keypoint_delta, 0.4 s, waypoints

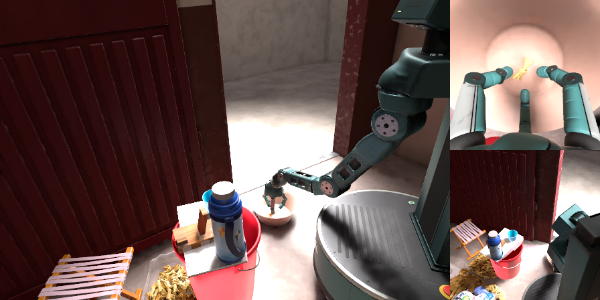R 168 931 1090, 0 100 0, 68 0 -74, 49, tips 0 -33 152, 28 16 152, -28 16 152. Camera 979, -4 46 89, 100 9 0

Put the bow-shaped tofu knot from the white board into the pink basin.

R500418500491501509510500489t500491500i508504500m492504500
